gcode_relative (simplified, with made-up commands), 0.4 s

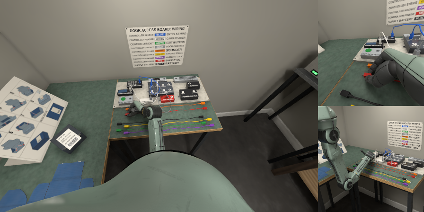R 503 326 866, -24 64 -73, 95 32 -4, 0, tips 21 42 149, 23 69 150, 8 53 80, -13 49 71. Base. Head 14 53. Camera 101 16 1568, 59 14 -80, 23 -97 0

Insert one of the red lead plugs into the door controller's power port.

G91 G1 X-0.1 Y0.5 Z15.3
M100 (thumb) 0.3 -1.1 0.7
M100 (index) -0.2 1.1 0.6
M100 (middle) 0.0 0.6 -2.5
M100 (ring) 0.0 1.5 -3.8
